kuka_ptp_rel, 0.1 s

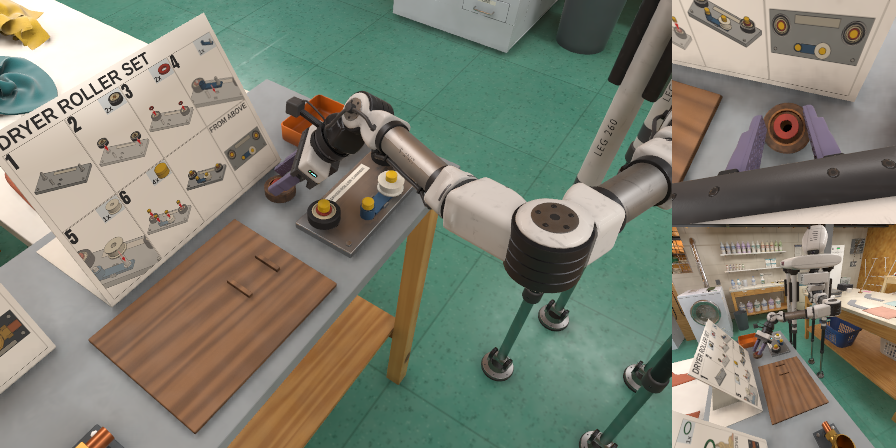R joints 0 92 96 105 129 60 -66, 636 -513 36, 42 -55 -72, -78 -62 1, 42. Torso joints 609. Base. Camera 1085 114 763, -46 -49 -74, -73 68 1

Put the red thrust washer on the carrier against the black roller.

PTP_REL {A1 0.02, A2 0.00, A3 0.00, A4 -0.05, A5 -0.01, A6 -0.01, A7 0.02}
GRIP(23.1)
